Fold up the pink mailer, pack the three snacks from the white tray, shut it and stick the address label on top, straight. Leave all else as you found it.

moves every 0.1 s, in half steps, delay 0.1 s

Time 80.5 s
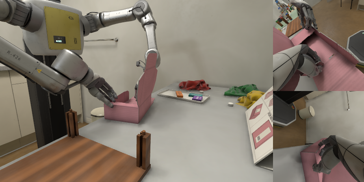C514 R473554406563577506490500599059t514522634i526617633m505575635r488580631e376471353 L506564451504597524546477586000t518453631i525437633m506439630r482382629e508442512

Ri499502499m500499500
R501502502499502503500
R502504503500500514500i499505498m500498500
R506504501502498528500
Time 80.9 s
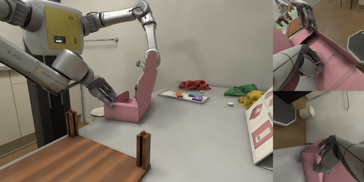C514 R473554406560579507490500599058t514522634i525617633m505574634r488580631e379469353 L506564451504597524546477586000t518453631i525437633m506439630r482382629e508442512

R508502502502498535500i501497501m500503501
R508502502502498538500
R507504500502496538500i500496501
R507504500502496538500i499500500m500501501
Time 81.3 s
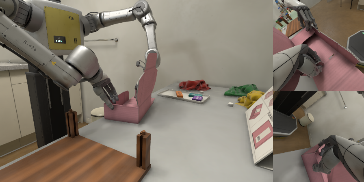C514 R473555407538592510488494599058t514522634i527616633m504575635r488580631e392462357 L506564451504597524546477586000t518453631i525437633m506439630r482382629e508442512

R507506500502496538500i499502499m500499500
R507510500503496537500i499503499
R507514500506496537500i500497501m500502501
R506516498504496534500
